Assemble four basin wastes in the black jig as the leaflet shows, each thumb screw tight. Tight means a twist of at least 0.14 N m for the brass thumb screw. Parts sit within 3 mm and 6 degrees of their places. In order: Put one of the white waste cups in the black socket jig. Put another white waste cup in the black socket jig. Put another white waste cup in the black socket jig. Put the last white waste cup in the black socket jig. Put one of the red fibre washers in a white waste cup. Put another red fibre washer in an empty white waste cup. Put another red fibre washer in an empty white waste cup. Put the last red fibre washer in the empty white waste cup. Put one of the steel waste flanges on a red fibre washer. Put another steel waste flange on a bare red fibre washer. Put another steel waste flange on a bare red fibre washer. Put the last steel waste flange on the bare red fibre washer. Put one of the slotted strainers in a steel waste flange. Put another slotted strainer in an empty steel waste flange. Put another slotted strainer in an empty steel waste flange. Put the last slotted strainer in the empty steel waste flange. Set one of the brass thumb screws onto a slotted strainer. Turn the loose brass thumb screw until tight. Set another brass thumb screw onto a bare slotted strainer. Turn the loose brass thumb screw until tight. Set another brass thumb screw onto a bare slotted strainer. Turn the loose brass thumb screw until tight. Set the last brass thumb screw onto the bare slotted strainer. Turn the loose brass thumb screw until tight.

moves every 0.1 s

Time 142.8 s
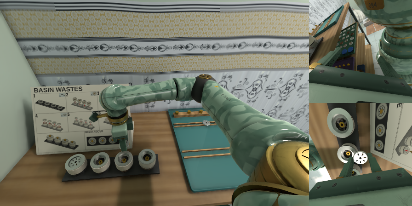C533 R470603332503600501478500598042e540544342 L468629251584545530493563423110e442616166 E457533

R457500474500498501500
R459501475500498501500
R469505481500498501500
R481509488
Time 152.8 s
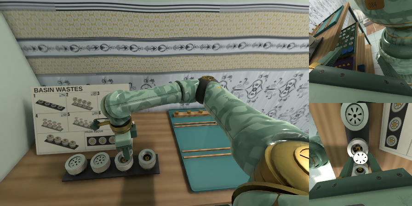C533 R476604324503600501475500597042e544546342 L468629251584545530493563423110e442616166 E457533

R491507494
hold
hold
hold
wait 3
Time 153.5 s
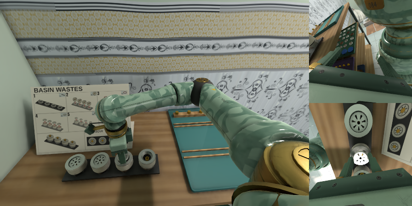C533 R473606322503600501475500597042e541547342 L468629251584545530493563423110e442616166 E457533

hold
R501500500
R502502500500500499500
R501504499
R500505499
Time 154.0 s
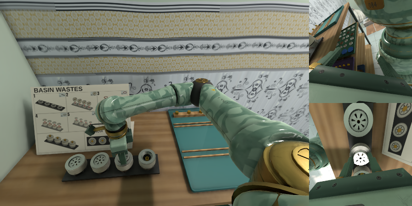C533 R473607322503600501475500597042e541548342 L468629251584545530493563423110e442616166 E457533

R500504500
R501502500
hold
hold
hold
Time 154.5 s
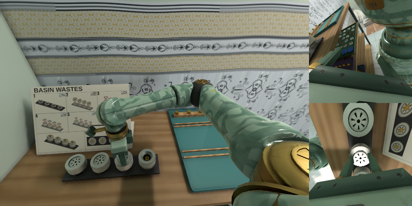C533 R474608322503600501475500597042e541548342 L468629251584545530493563423110e442616166 E457533

R500500500500500500510
hold
hold
hold
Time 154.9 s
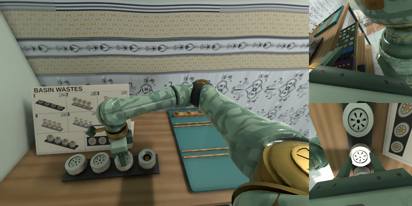C533 R474609322504600501475500597052e541549342 L468629251584545530493563423110e442616166 E457533

R503493501
R508483503
R520481510
R536489518499501500500
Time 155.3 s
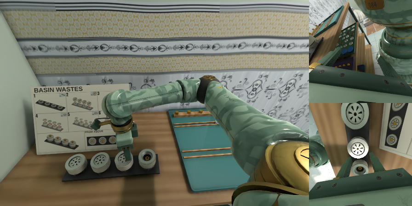C533 R480603326503600501475500597052e546545342 L468629251584545530493563423110e442616166 E457533

R546496524499502500500
R549499525500502500500
R549500525500502500500
R549500525500502499500
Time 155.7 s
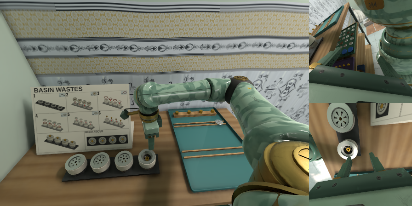C533 R501602336502600499478501598052e570545339 L468629251584545530493563423110e442616166 E457533

R549500526500502499500
R549500525500502499500
R549501525501503500500
R548502525
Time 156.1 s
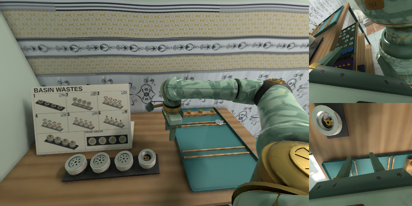C533 R523603347502600499482501598052e589543330 L468629251584545530493563423110e442616166 E457533

R548504525500502499500
R548506525500502499500
R548508525500502500500
R548509525501502500500
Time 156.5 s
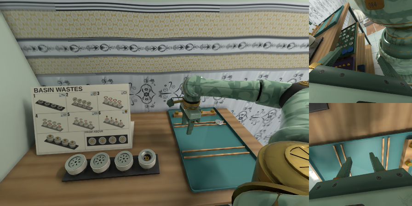C533 R544606357502600498484502599052e602541321 L468629251584545530493563423110e441616166 E457533

R548509525501502500500
R548508525500502500500
R548506525501502500500e511500489
R549505525501502499500
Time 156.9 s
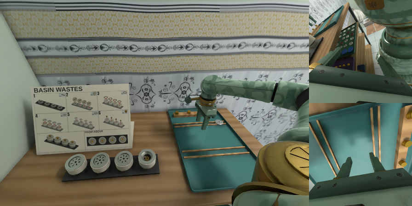C533 R565609368502600498487502599052e608540314 L468629251584545530493563423110e441616166 E457533

R548504525501502500500
R548503525500502500500
R548503525501502499500
R547503525501502499500
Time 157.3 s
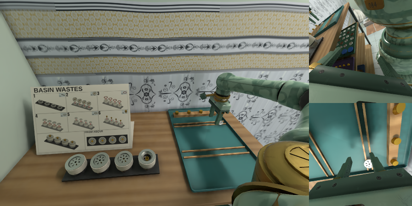C533 R584611377501600498490502599052e609540313 L468629251584545530493563423110e441616166 E457533

R541506522501502500500
R528511515
R515510508501501499500
R505504504
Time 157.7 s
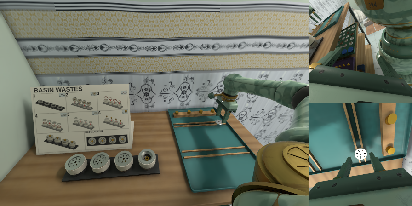C533 R597614384501600498492502600052e607541315 L468629251584545530493563423110e441616166 E457533

hold
hold
R500500499
R500504499
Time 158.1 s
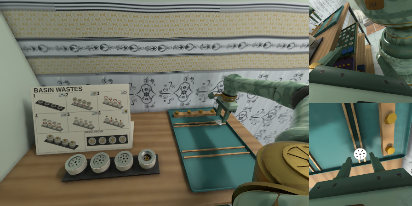C533 R597615384502600499492502600052e607541316 L468629251584545530493563423110e441616166 E457533

R499511499
R499514500499500500500
R500512500
R500508500
